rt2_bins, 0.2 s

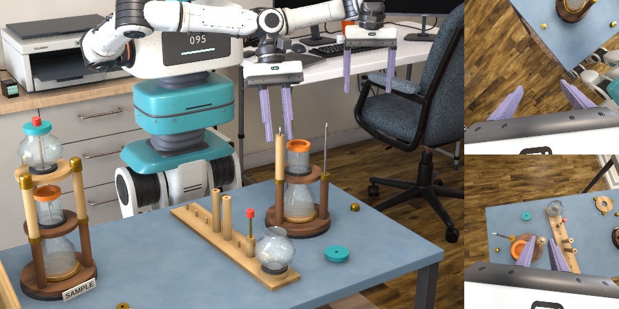R 547 2 244, 40 -13 -91, -32 -95 0, 34. L 400 381 258, 0 0 -100, -55 -83 0, 100. Base. Camera 1709 -756 779, -81 44 -39, 49 87 -2

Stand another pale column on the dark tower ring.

0 119 129 148 128 128 129 188 128 128 128 128 128 128 57 128 128 128
